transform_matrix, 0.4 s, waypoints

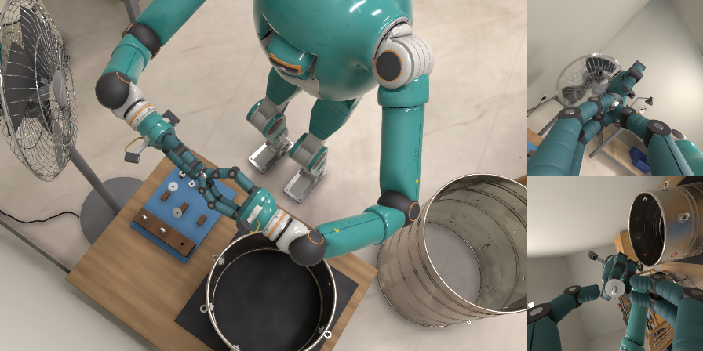R 530 100 350, 0 98 -18, -15 -18 -97, 36, tips 0 -27 129, 12 26 130, -12 26 130. L 522 114 346, 12 -99 11, -73 -1 68, 0, tips 0 4 145, 12 -9 147, -12 -3 145. Base. Camera 733 395 1253, -29 -21 -93, -67 74 4
right matrix: 0.989 -0.149 0.001 0.530 -0.028 -0.180 0.983 0.100 -0.146 -0.972 -0.182 0.350; gripper: 0.036; thumb: 0.000 -0.027 0.129; index: 0.012 0.026 0.130; middle: -0.012 0.026 0.130
left matrix: 0.675 -0.729 0.117 0.522 0.159 -0.012 -0.987 0.114 0.721 0.685 0.107 0.346; gripper: 0.000; thumb: 0.000 0.004 0.145; index: 0.012 -0.009 0.147; middle: -0.012 -0.003 0.145
base: 0.000 0.000 0.000

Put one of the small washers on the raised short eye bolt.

right matrix: 0.989 -0.149 0.001 0.529 -0.029 -0.180 0.983 0.056 -0.146 -0.972 -0.183 0.358; index: 0.012 0.025 0.130
left thumb: 0.000 -0.007 0.139; index: 0.012 0.001 0.142; middle: -0.012 0.002 0.142
